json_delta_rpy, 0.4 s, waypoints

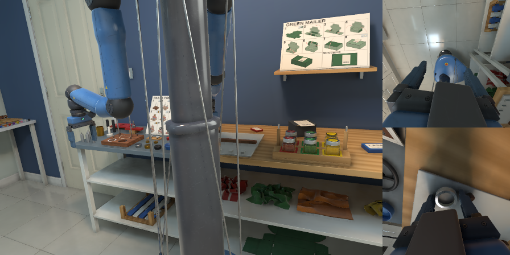R 550 -352 824, 0 0 -100, -26 -97 0, 61. L 345 375 945, 0 0 -100, 52 -86 0, 94. Base. Camera -925 283 1284, 91 -31 -26, -34 -94 -7

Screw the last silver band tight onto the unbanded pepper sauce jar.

{"right": {"position": {"x": 0.2, "y": 0.0, "z": 0.7}, "rotation": {"roll": 0.0, "pitch": 0.0, "yaw": -0.5}, "grip": 0.46}, "left": {"position": {"x": -0.2, "y": 0.0, "z": 0.1}}, "base": {"forward": 0.1, "left": -0.1, "turn_left": 0.0}}
